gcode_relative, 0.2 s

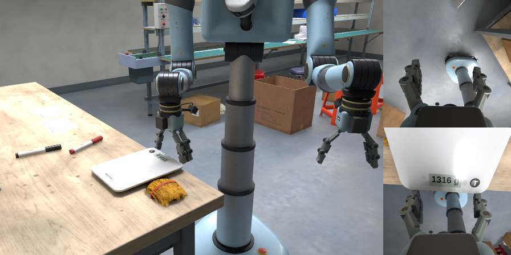R 368 -225 870, 0 0 -100, -63 -78 0, 104. L 501 241 933, 0 0 -100, 0 -100 0, 104. Camera 1286 -78 1326, -93 -9 -36, -9 100 0

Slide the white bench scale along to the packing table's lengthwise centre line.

T1 G91 G1 X14.3 Y-15.7 Z-0.4
T2 G91 G1 X-0.1 Y0.3 Z0.0
